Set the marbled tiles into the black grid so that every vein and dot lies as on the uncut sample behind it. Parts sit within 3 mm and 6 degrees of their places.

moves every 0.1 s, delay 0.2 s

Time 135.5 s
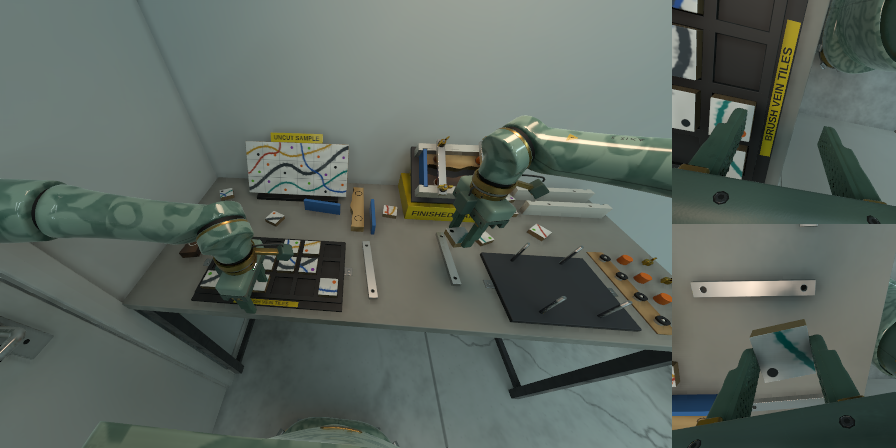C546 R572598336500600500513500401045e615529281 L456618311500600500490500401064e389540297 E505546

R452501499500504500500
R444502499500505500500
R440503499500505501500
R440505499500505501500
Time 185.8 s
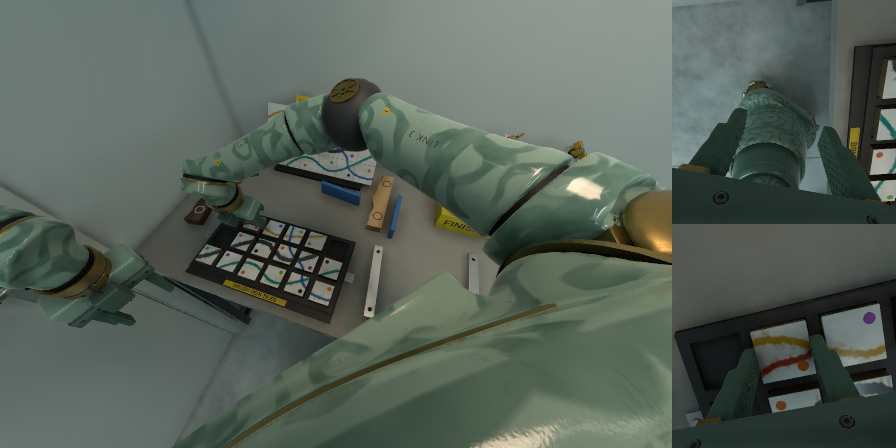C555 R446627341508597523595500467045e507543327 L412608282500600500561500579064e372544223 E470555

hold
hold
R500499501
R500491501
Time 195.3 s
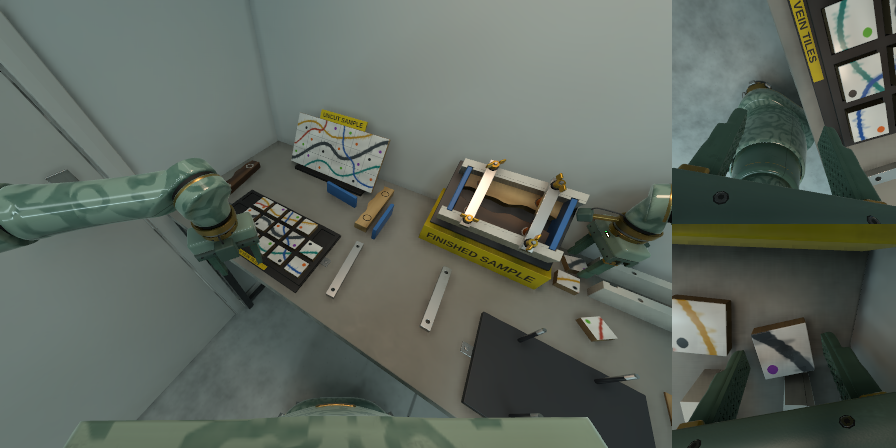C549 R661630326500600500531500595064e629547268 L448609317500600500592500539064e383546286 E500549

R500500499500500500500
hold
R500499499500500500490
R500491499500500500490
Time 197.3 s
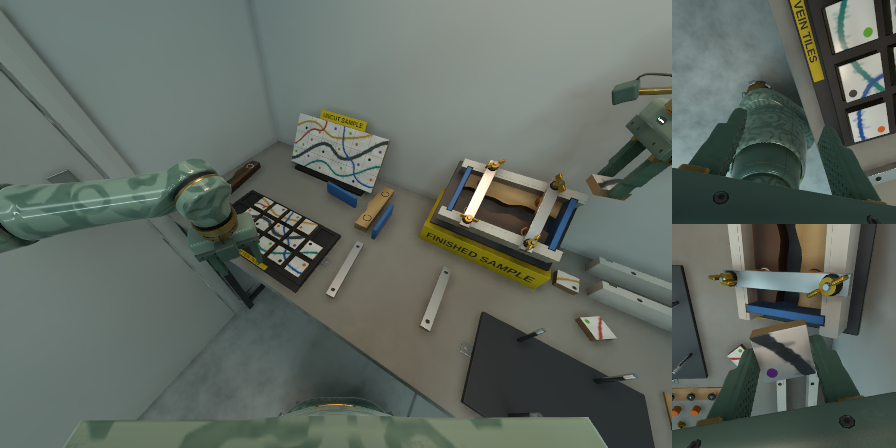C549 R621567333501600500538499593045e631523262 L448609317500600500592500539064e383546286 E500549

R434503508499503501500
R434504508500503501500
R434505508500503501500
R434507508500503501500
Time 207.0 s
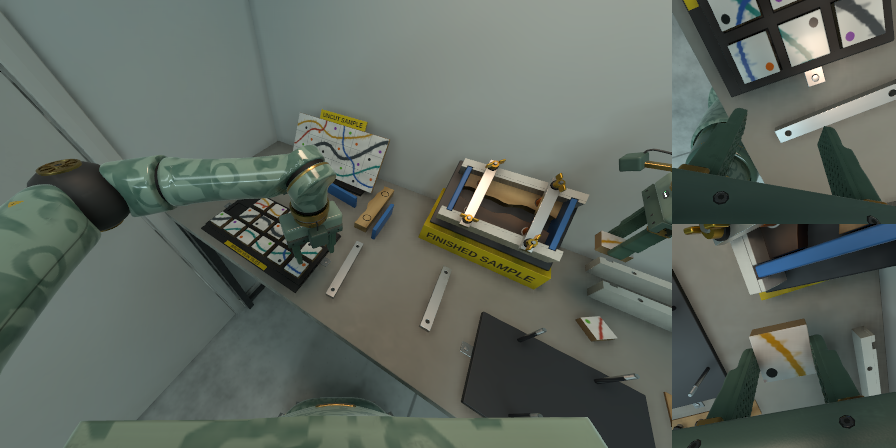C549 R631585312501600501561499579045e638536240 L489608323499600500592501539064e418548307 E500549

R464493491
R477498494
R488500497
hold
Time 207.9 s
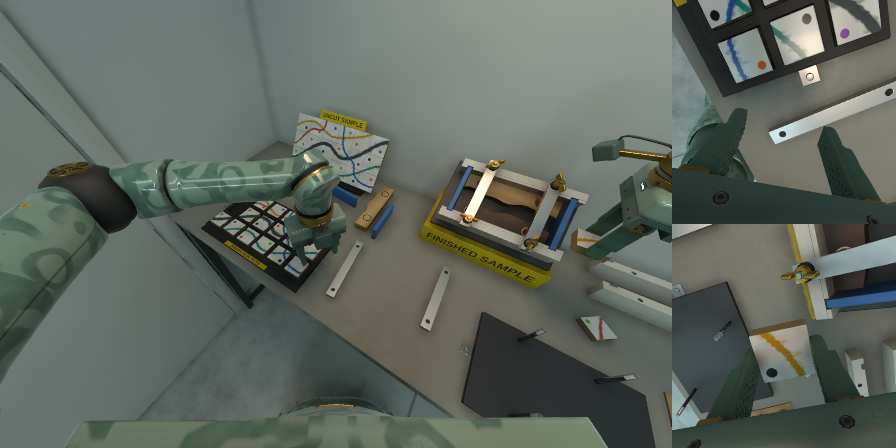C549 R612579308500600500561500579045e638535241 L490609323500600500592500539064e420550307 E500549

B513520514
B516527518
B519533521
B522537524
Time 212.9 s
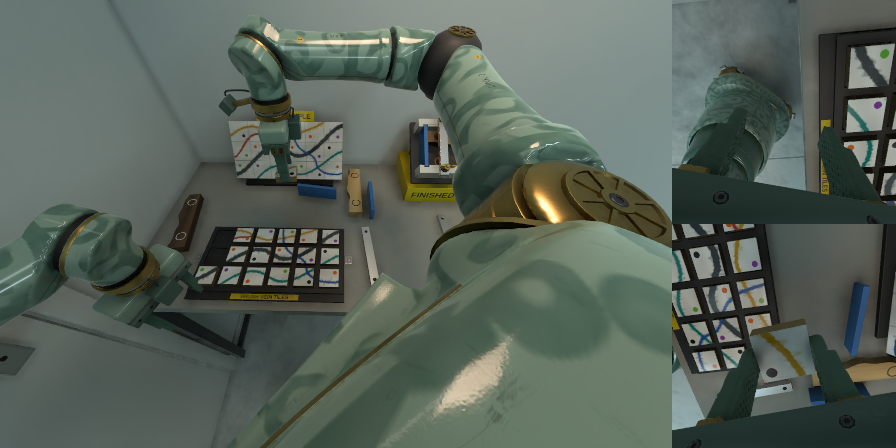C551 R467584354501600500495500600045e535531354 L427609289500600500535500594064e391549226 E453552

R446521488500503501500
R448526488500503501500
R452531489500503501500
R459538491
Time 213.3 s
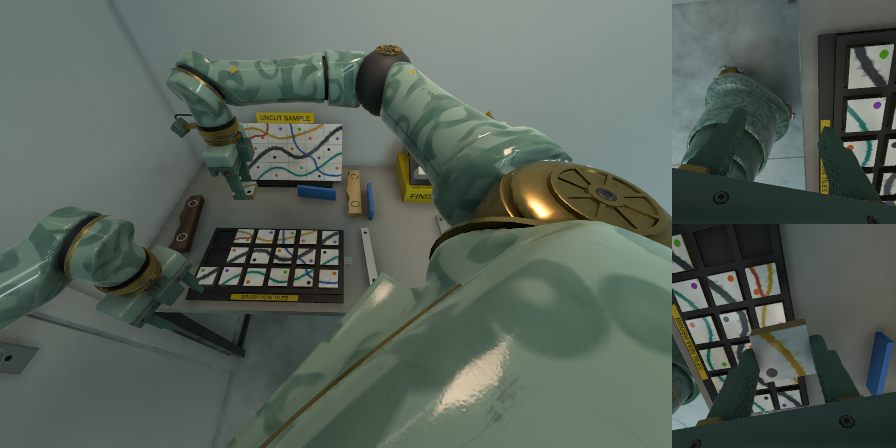C551 R442593349501600499500501600045e511537349 L427609289500600500535500594064e391549226 E453552

R465543493501502501500
R475544495
R485542497501501501500
R494532499
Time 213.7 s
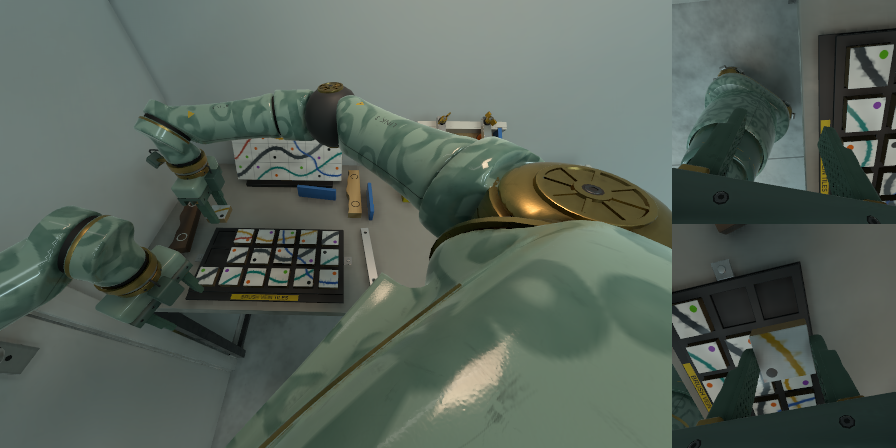C551 R425611345501600499503501600045e495548339 L427609289500600500535500594064e391549226 E453552

R498521500
R500510501
hold
hold
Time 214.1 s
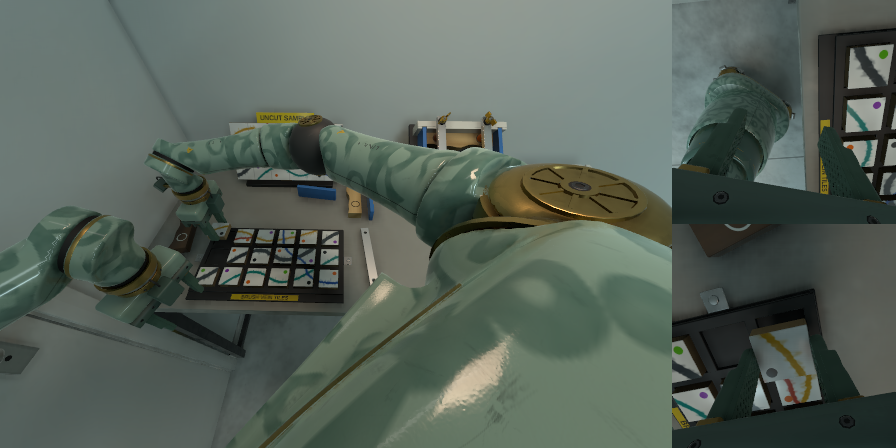C551 R422623344501600500503500600045e492553335 L427609289500600500535500594064e391549226 E453552

hold
hold
R500505500
R500511500500499500500
R500512500
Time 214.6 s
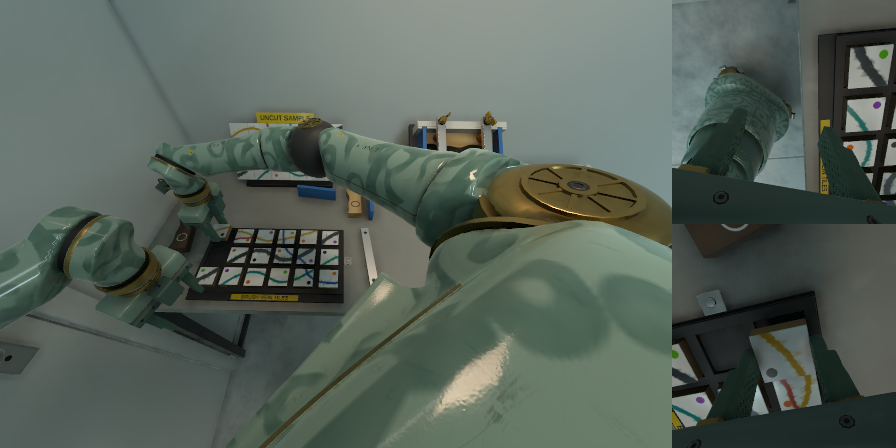C551 R422624345500600500503500600045e492554335 L427609289500600500535500594064e391549226 E453552

R500511500
R500508499
R500505500500500500510
R500502500500500500505
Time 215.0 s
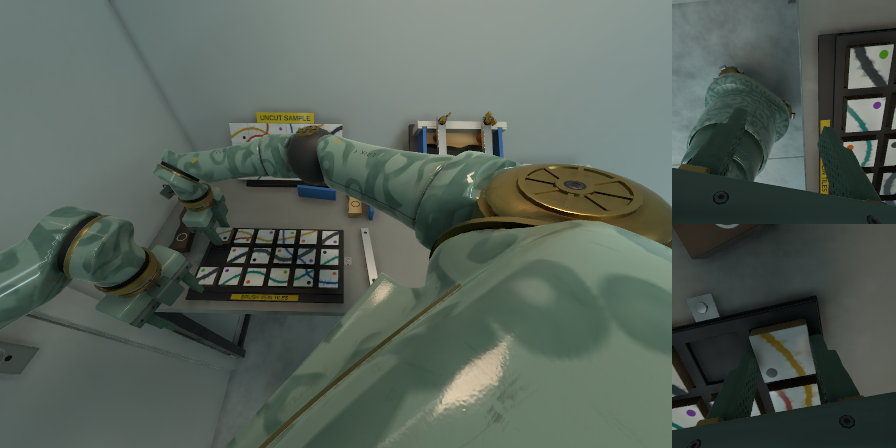C551 R422629345501600500502500600045e491557334 L427609289500600500535500594064e391550226 E453552

R501499500 L501499499
R501490499 L506495495
R501480500500500501500 L511491489
R506472499 L520493481
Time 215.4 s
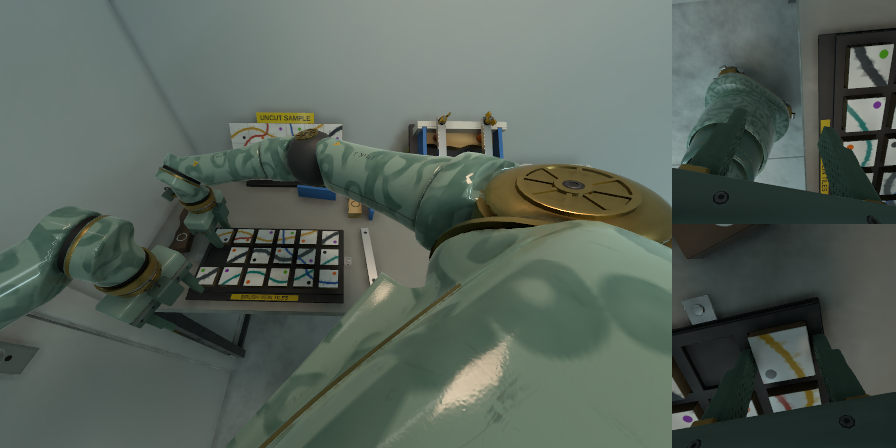C551 R422629345501600500502500600050e491557334 L427609289500600500535500594064e391549226 E453552

R514465501500499500514 L526498475
R530462503499497499500 L520505480
R545461504499496498500 L511508489
R555467505500496498500 L506505495
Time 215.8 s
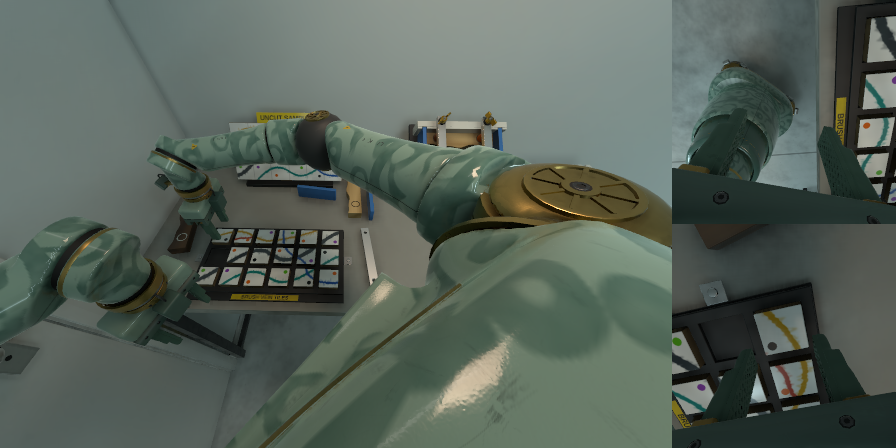C551 R427616345500600500501500600050e500548343 L436607280500600501535500594064e390550224 E453552

R561474506500496497500 L502502498
R563479506500495497500
R564482506500495497500
R565485506500495497500
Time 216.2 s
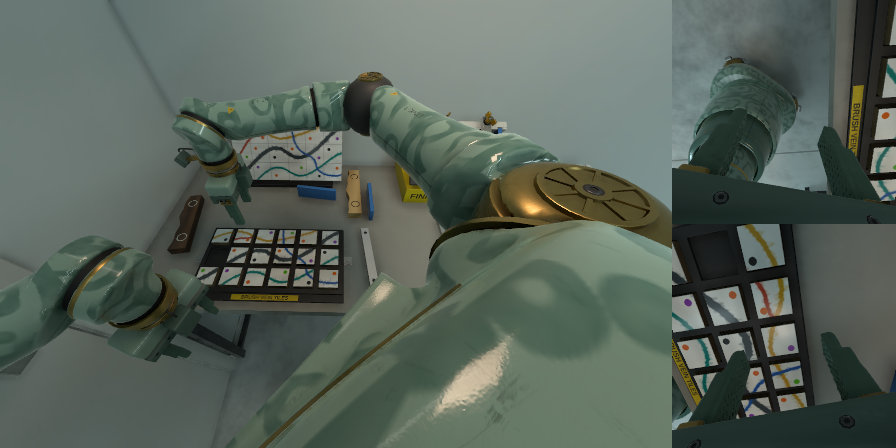C551 R447604347502600501496500600064e518542351 L438609278500600500535500594064e390551224 E453552

R566488506499495497500
R566489507500495497500
R566491507500495497500
R565492506500495497500
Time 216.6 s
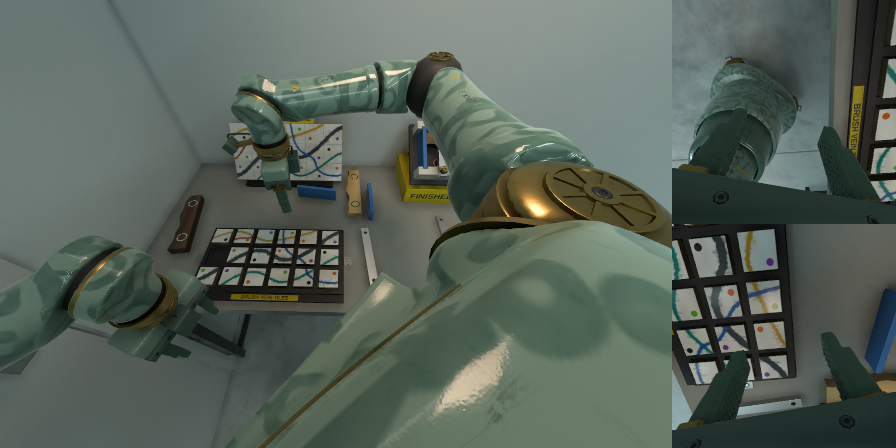C551 R475597349504600501488500599064e545537355 L437609278500600500535500594064e390551224 E453552

R566493506500495497500
R567493507500495497500
R567494507500495497500
R566496506500495497500e554510463
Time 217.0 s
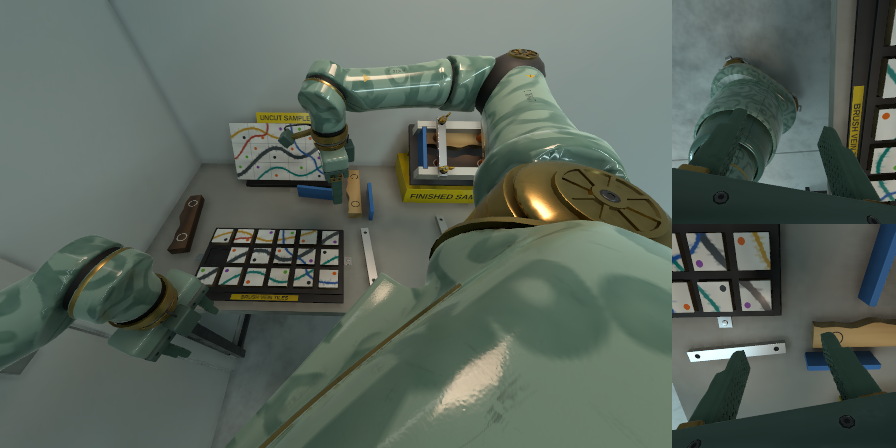C551 R508593352507600502480500598064e579535345 L437609278500600500535500594064e390551224 E453552

R566496507501495497500e550513458
R566496507501495497500e545511455
R566496507501495497500e538507453
R567497507501495497500
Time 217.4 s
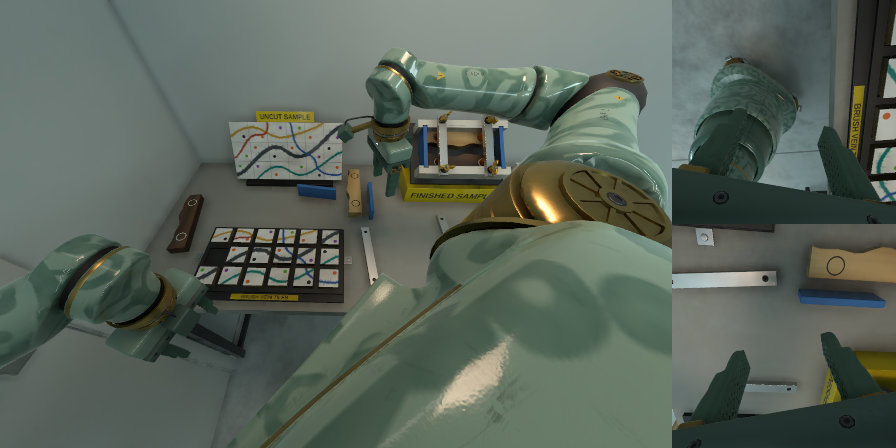C551 R537589355510599503472500596064e602539326 L438608278500600500535500594064e390550224 E453552

R567498507501495497500
R566498507501495497500
R566497507501495497500e517496457
R567498508501495498500
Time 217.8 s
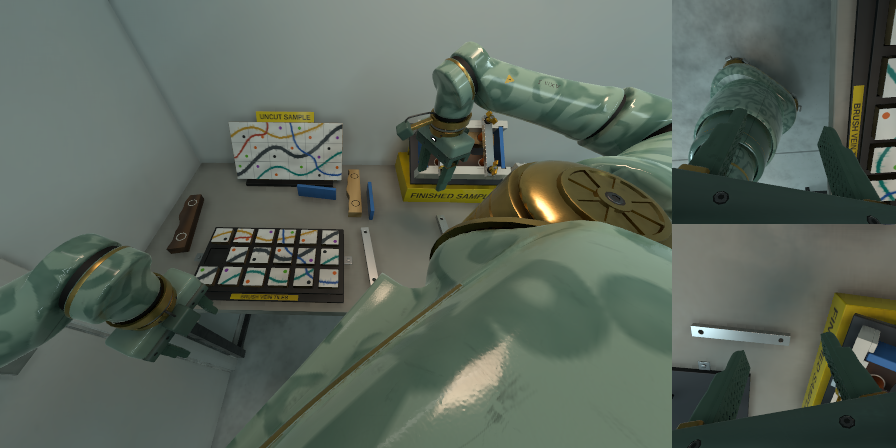C551 R566588357513599505465500594064e614539305 L438608278500600500535500594064e390551224 E453552

R567499508501495498500
R567498507502495497500
R567498507502495497500e504497478
R567499508501495497500e503499484
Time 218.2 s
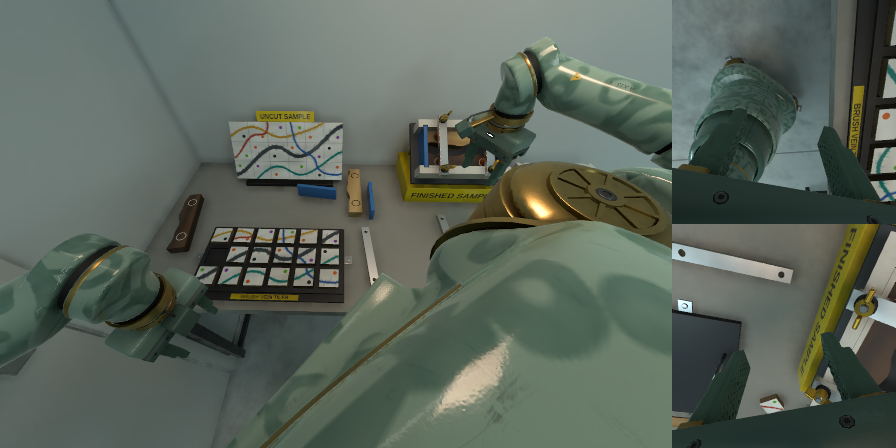C551 R594587360514599507458500591064e618536290 L438608278500600500535500594064e390551224 E453552

R567501508501495497500e501498492
R567503508502496498500e500500495
R566507507502496498500e500503500
R564516507502495497500e499508505
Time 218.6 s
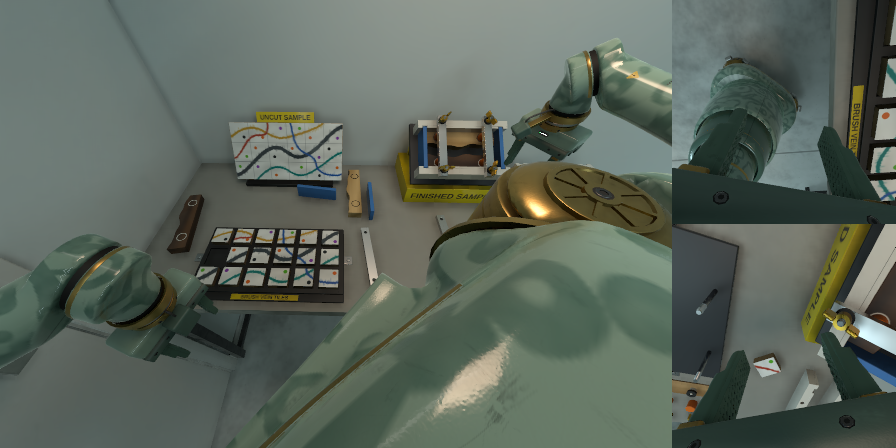C551 R620588362517598509452500588064e619536286 L438608278500600500535500594064e390551224 E453552

R559526506502495497500e498516511
R550539506
R540548505501498498500
R527550503501498498500
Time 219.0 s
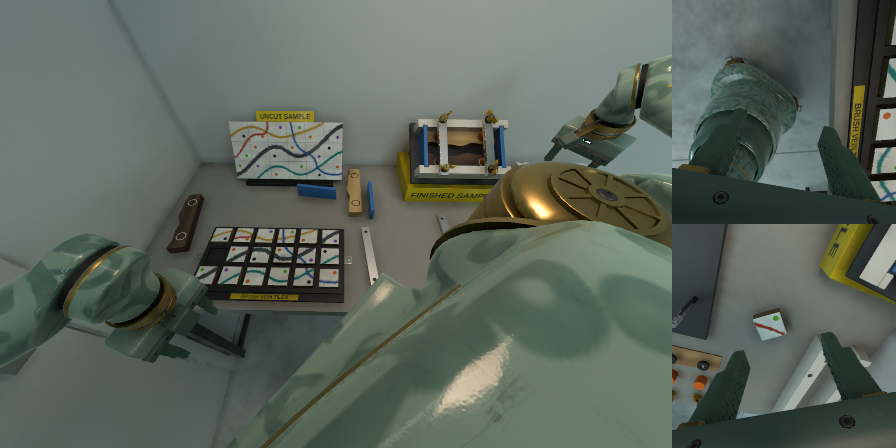C551 R647594365518598512446500584064e619539289 L438608278500600500535500594064e390551224 E453552

R515546501
R507534500501499498500
R503522500e496516503
R502511499
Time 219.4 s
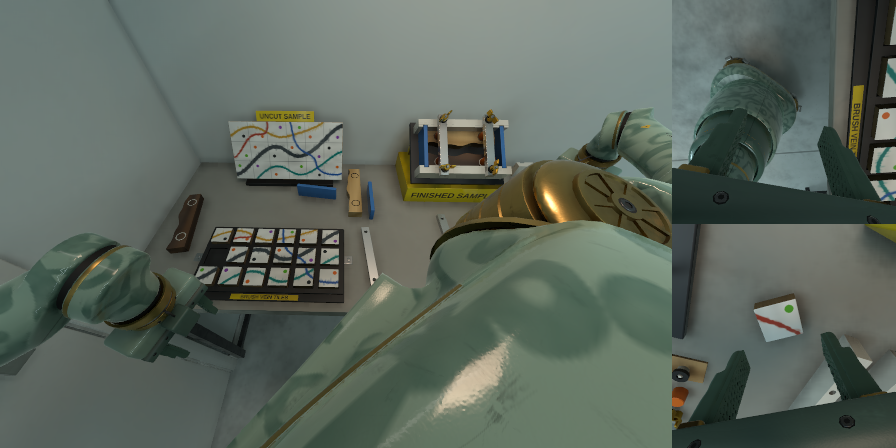C551 R659618366519597513443500582064e616552296 L438608278500600500535500594064e390551224 E453552

hold
hold
hold
hold
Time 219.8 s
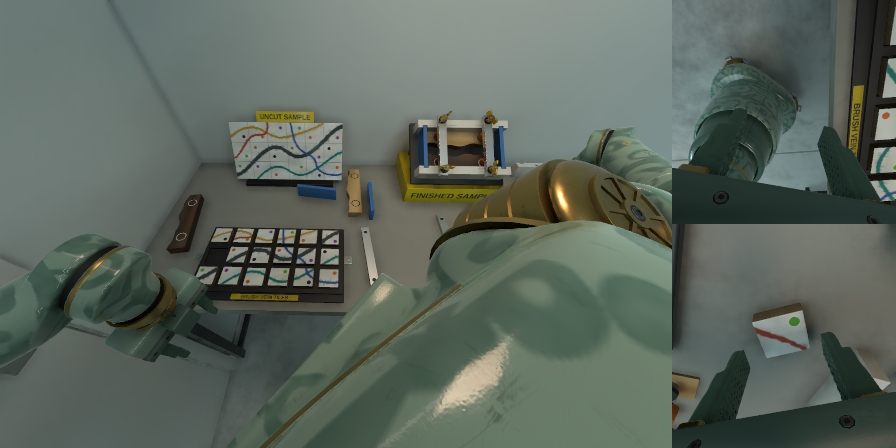C551 R660622366520597513443500582064e615555296 L438608278500600500535500594064e390551224 E453552

R499507500
R499513500500499501500
R500514500
R500511500
R500507499
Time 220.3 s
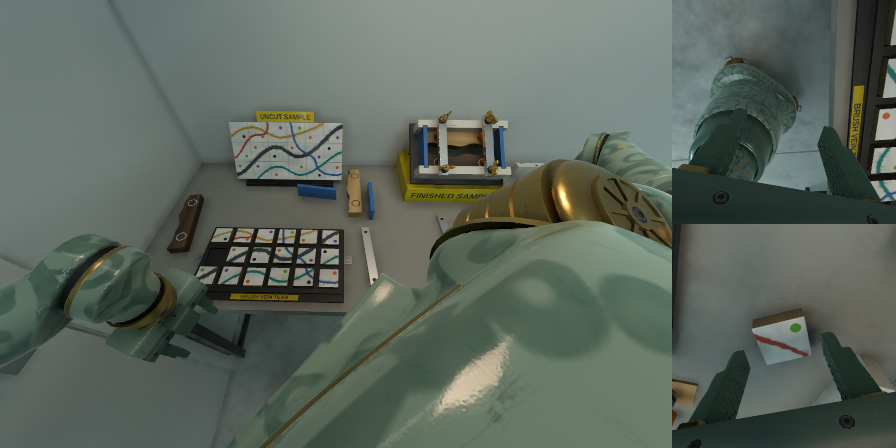C551 R660626366519597514442500582064e614557297 L438608278500600500535500594064e390551224 E453552

R500503499500500499472
hold
hold
hold
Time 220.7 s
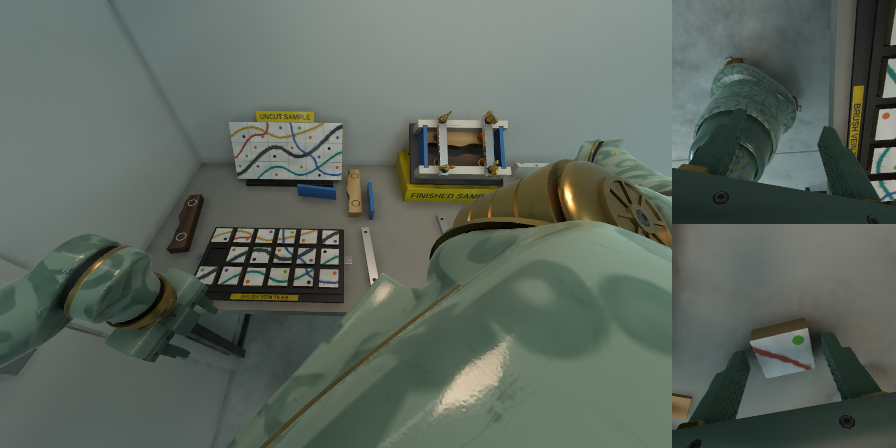C551 R660629366519597513442500582056e614558298 L438608278500600500535500594064e390551224 E453552

R500498500500500501490
R500491500500500500490
R500482500
R499472499
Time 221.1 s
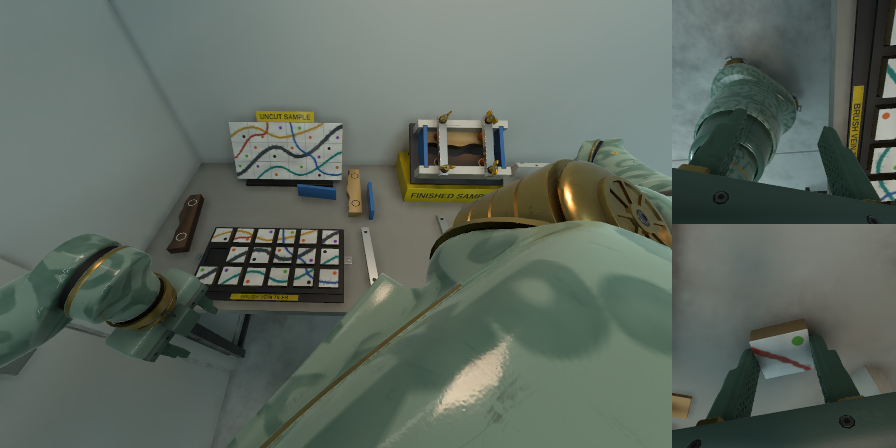C551 R660628366519597513442500582045e614558298 L438608278500600500535500594064e390551224 E453552

R497463499
R492452500500498501500e507477489
R485443501500495501500e506474487
R476443501500492500500
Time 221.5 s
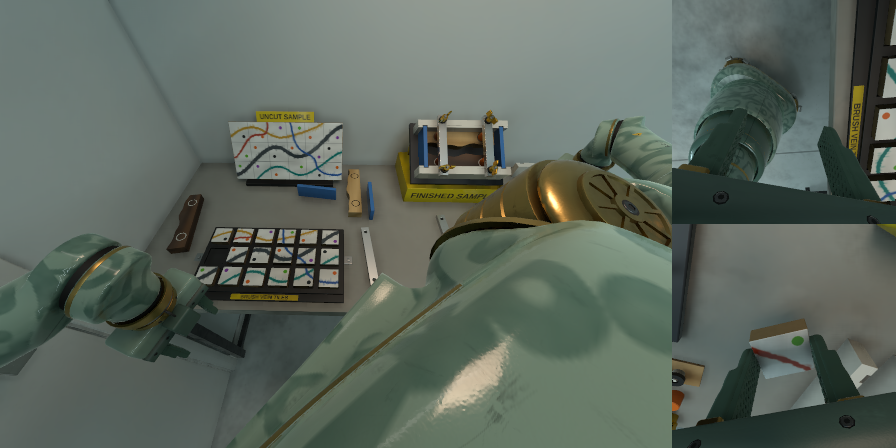C551 R658611366519597514441500581045e617549293 L438608278500600500535500594064e390551224 E453552

R465448501500490500500
R454457501500487501500
R446467501499484501500e502485490
R440479500499482500500
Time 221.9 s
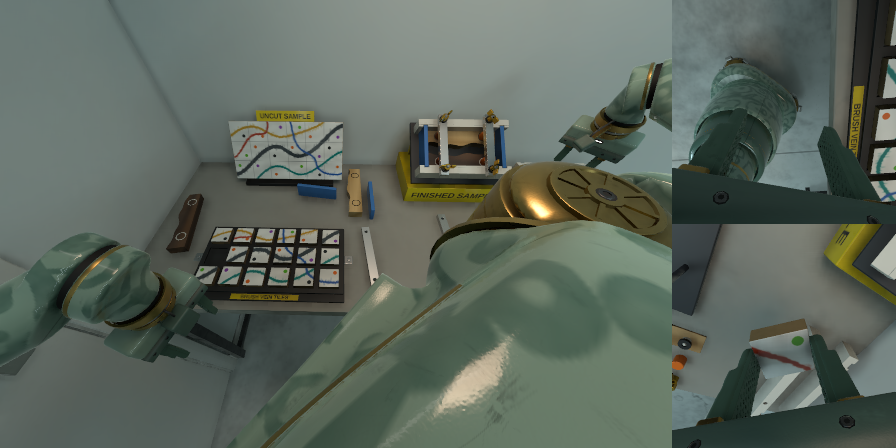C551 R643588367517597517430500571045e619535287 L438608278500600500535500594064e390550224 E453552

R437489499500481500500
R435496498500481501500
R434499498500481501500e499502505
R434501498500480501500e499504509
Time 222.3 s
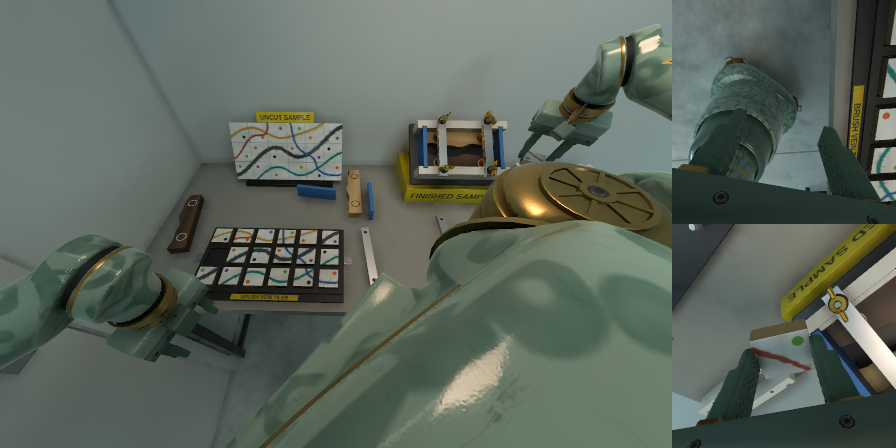C551 R616583367512597521413501549045e619533284 L438609278500600500535500594064e390551224 E453552

R434501497499480501500e498503515
R435501495499481501500e497503519
R434501494500480501500e496503522
R434501494500480501500e493502529
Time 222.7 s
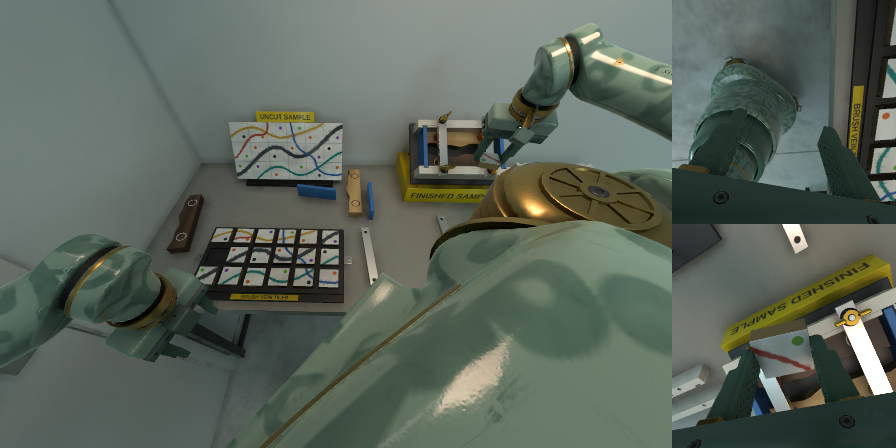C551 R587582366506597523402501522045e618534290 L438608278500600500535500594064e390551224 E453552

R434502493500480501500e491502533
R434502492500481501500e488503537
R435502491500481501500e482502542
R435503491500480501500e479501544
